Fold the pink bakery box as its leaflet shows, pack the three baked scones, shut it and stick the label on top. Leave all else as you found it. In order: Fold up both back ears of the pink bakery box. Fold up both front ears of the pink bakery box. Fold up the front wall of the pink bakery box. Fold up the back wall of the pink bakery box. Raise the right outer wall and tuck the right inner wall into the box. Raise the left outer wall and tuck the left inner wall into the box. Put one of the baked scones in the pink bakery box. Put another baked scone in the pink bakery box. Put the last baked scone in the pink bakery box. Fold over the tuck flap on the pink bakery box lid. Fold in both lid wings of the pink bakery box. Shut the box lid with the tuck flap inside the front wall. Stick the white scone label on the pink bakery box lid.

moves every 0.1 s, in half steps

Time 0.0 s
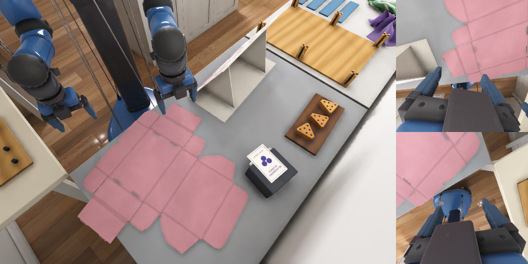C562 R403652340500600500411500455094e366617407 L484643351500600500411500455094e467609425

hold
B501497503
B502489511
B504478522
B506467532
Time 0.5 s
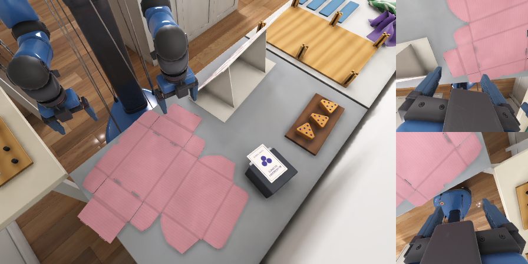C562 R404652337500600500413499451094e364617402 L485643351500600500413500451094e465609424

B509457541
B511450548
R496502495 B513445553
B513443557
B514442559
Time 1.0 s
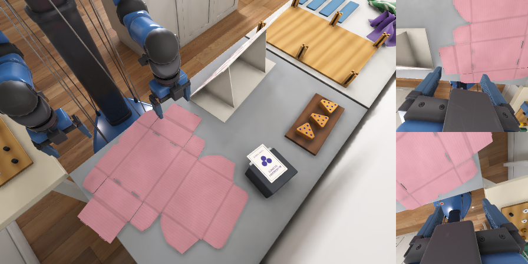C562 R404652318500600500424500434094e353617377 L480643349500600500424500434094e448609417

B514443558
B513445555
B511450550
B509456543
B507465535
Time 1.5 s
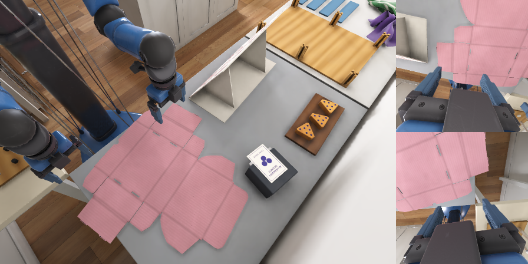C562 R409652301500600500438500421094e348617349 L478643346500600500438500421094e433609407

B505474526
B503485515
hold
hold
hold
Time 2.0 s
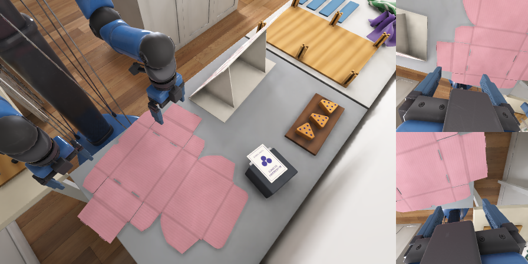C562 R411652299500600500441500419094e348617341 L478643346500600500441500419094e429609404

hold
hold
hold
R499502497 L499502497 B500500500
R500512500e500512500 L500512500e500512500
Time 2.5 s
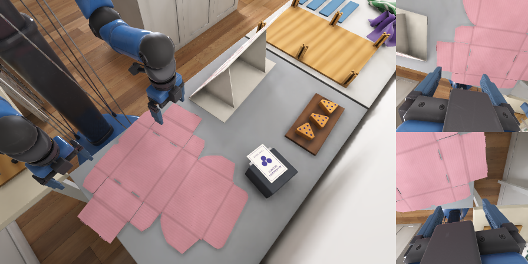C562 R411653299500600500441500419094e348617341 L478644346500600500441500419094e429609404

R501528503e500530500 L501528503e500530500
R501542503e500542500 L500542504e500542500
R500548500e499544502 L500548500e499544502
R500546500e499542502 L501546498e499542502
R498540499e500540500 L498540499e500540500
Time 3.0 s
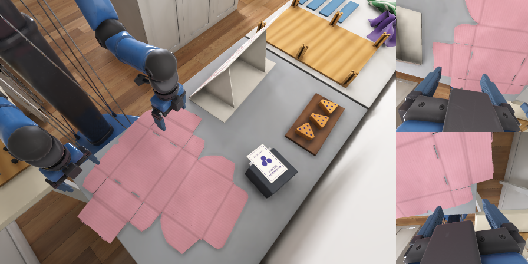C562 R411665299500600500442500419094e347628342 L478656346500600500442500419094e429620404

R498526499e503536499 L500526500e501536498
hold
hold
hold
hold
hold
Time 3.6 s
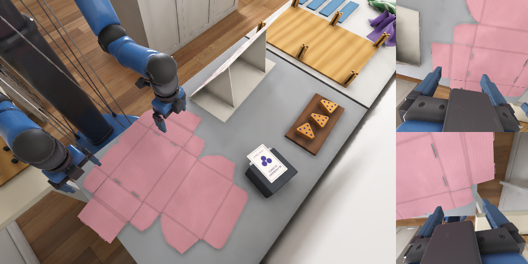C562 R411667299500600500441500419094e348632342 L479658346500600500442500419094e429624404

R519508479500500500460 L512512503500500500460
R541518457500498500460 L528526504500498500460
R555524440500498500460 L540538502500498500460
R563528430500498500500 L547544502500498500500
R568528426 L548546505500496500460
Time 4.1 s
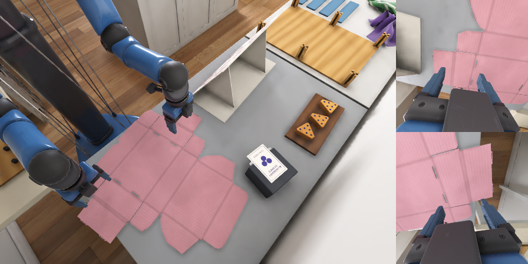C562 R422672287500600500443500418080e359630333 L486666347500600500443500418070e433623404

R568528426498496499460 L550546506500496500460
R566528425498496499460 L548544505498498499460
R565528427498498499460 L547544506499498497460
R566528429498498499463 L545544505501498498500
R560528435 L542542503500498500500
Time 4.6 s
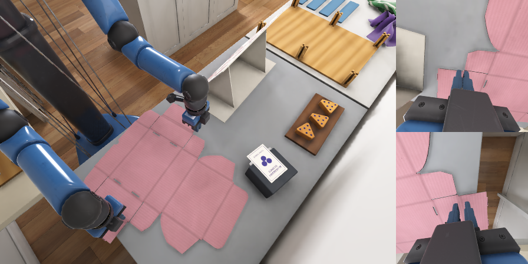C562 R441680266499600500445500417008e379619316 L500679348500600500445500417000e440619401

R542526455499498497500 L529536503
R523526476 L513532501
R508526493 L503528499
R502522501 L498522499
R500520504 L498520499
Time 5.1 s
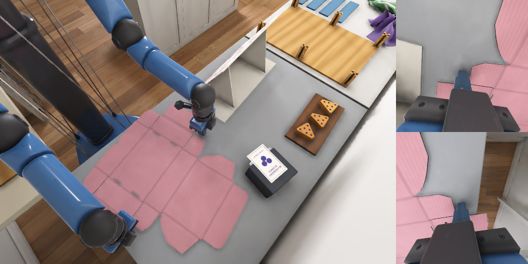C562 R447688260500600500445500416000e386612309 L504688348500600500445500416000e444616399

R502518501 L498516499
L498510499
R503508499500500500500
hold
hold
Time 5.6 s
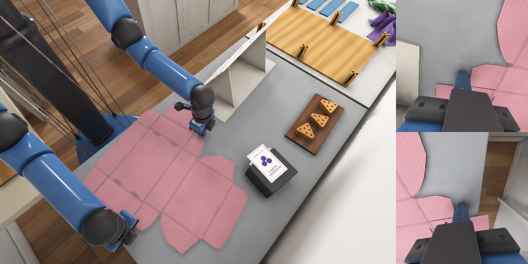C562 R447689260500600500446500416000e387611309 L504689348500600500445500416000e444616399

R499508497 L494508490
R499508495 L487506479
R498508492 L481506468
R496506486 L477506464
R494506483 L476506458
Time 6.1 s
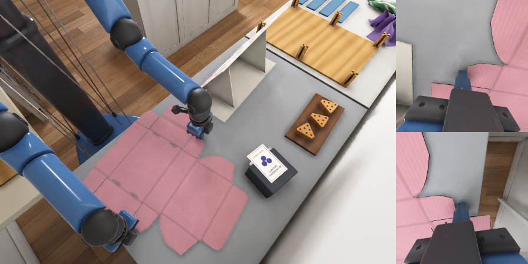C562 R447689260500600500446500416000e387611308 L502689345500600500446500416000e444615397

R494506483 L476504458
R494506487 L477504464
R496504495 L479504465
L482504471496500502500
L485502478
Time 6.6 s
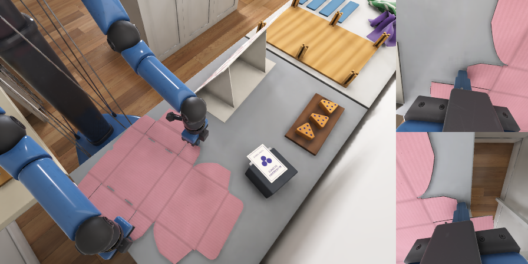C562 R444689255500600499445499416000e386611307 L498689338501600502446503416000e443614393

L488498481
L488494481
L488486481
L488480481493500505500
L488480481487500506500
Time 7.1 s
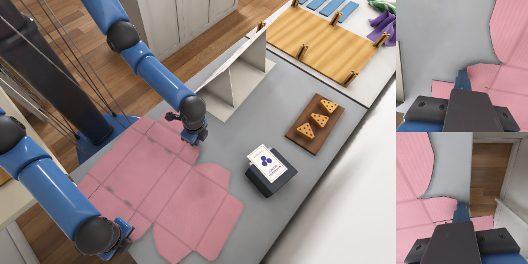C562 R444689255499600498445498416000e386611307 L497687338501600502446502416000e442614394

L486482480482502511500
L487482479479502513500
L485484478475502516500
L484486475471500518500
L482488471470500520500
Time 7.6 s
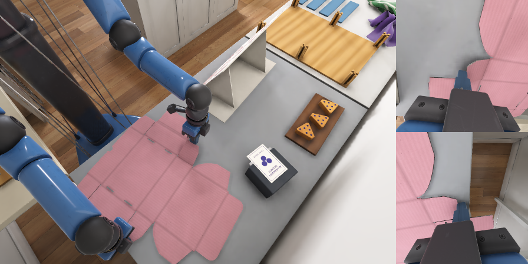C562 R444689255499600498445498416000e386611307 L496681336491598485447482417000e443616398

L478492466473502519500
L474494462477502517500
L476492461482500511500
R502504504 L474488457
L471496451
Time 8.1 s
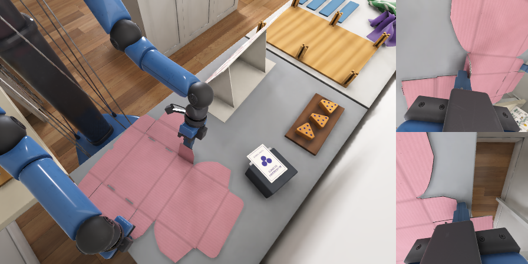C562 R444689256500600499445499416000e386611307 L490678326480593469449463422000e443617398

L468506447503498499500
L470522453505498499500
L473530455505500496500
L477534464505500496500
L482530471505500496500
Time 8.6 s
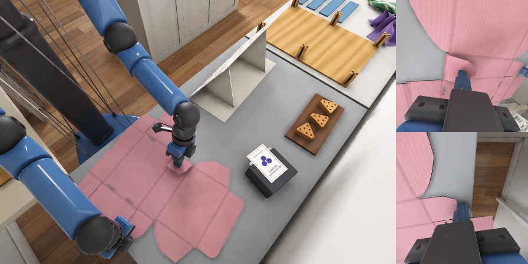C562 R445689256500600500446500416000e386611307 L481684313482594472449467421000e442613389

L492518486504500498500
L503502499503500499500
L514486520504500498500
L526478538507500495500
L535486555511500493500
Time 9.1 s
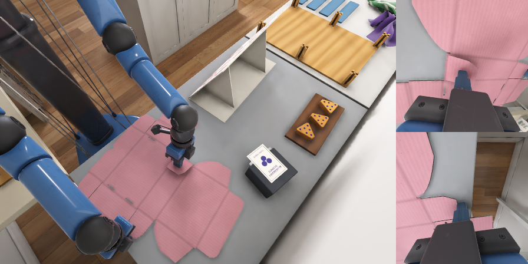C562 R445689256500600500446500416000e386611307 L483683316485596477448473419000e441613389

L538500559518500489500
L529518546520500489500
L519528527519500488500
L507530508516500488500
L499524497514500492500
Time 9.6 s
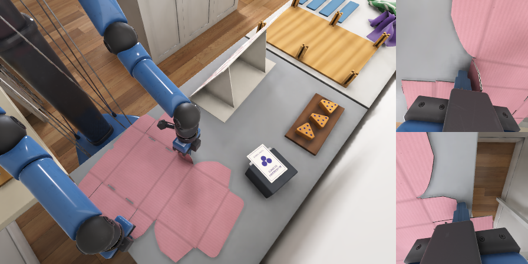C562 R445689256500600500446500416000e386611307 L490687326495599491446490416000e442613390

L494514490510500494500
L492504486507500495500
L490504485504500498500
L490504485503500499500
L492504486
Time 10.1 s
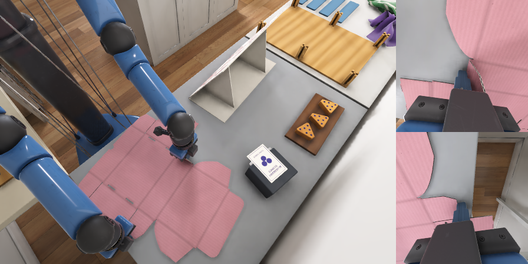C562 R445689256500600499446499416000e386611307 L488689324500600501446501416000e442609385

hold
L493504489497500501500
hold
hold
R504504509
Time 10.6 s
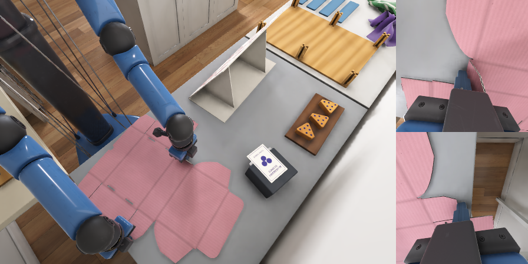C562 R445689256500600499445499416000e386611307 L488689324501600501446502416000e442609384

R504504514 L491504488496502502500
R505504515503500499500
R505504515
R506500517
R506494517
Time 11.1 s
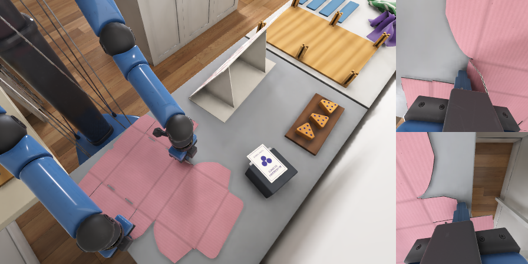C562 R444689256499600498445498417000e386612308 L488689324501600502445502416000e442609384

R509488517
R510484515507500495500
R511484518511500493500
R512484516515498490500
R512484519521498487500
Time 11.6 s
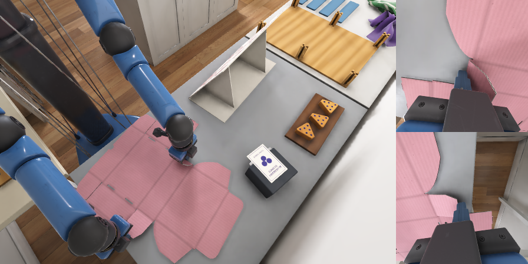C562 R445683257503600504445505417000e384613308 L488689324501600502445502416000e442609384

R513486521525500484500
R516490525529500482500
R516492528531498483500
R521492533528498484500
R526494543524500486500
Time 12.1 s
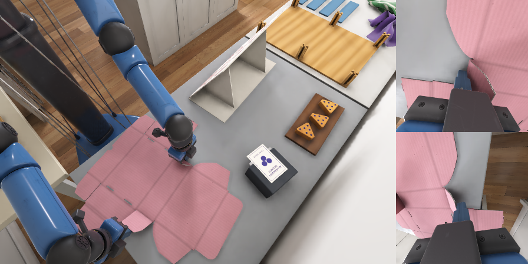C562 R448679262518595526448532421000e383611303 L487689323501600501445501416000e442609384

R529498546517500491500
R530490545510500494500
R533498551503500499500
R535510552497500501500
R532524548495500504500
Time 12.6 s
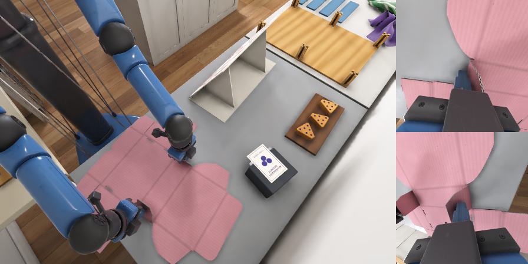C562 R457679276520593530449536422000e384613308 L487689323500600500445500416000e441609384

R528532544495500504500
R522534534494500503500
R517532526494500503500 L499502497
R508516514496500502500 L502498501
R502494501496500502500 L507492508
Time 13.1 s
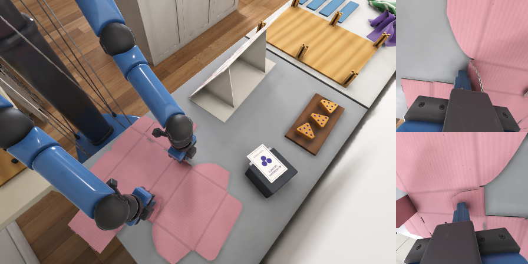C562 R461686283516595525447530420000e388613313 L488689323500600500445500417000e441609384

R495474493494500503500 L510480519
R488458484490500506500 L511470529
R480450475485500510500 L500468539
R466448467481500512500 L489468547
R441454471481500512500 L481470549
